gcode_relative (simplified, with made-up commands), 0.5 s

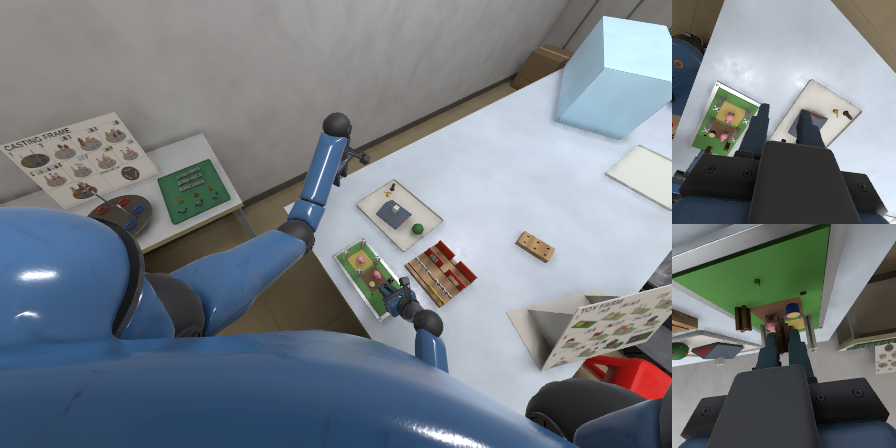R 363 -103 80, 55 47 -69, -65 76 0, 15. L 653 130 294, 12 -2 -99, 94 -33 12, 36. Base. Camera 97 16 893, 51 12 -85, 23 -97 0

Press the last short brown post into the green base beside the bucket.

T1 G91 G1 X-16.5 Y24.1 Z-19.9 A-0.3 B-0.1 C5.1 S0.3
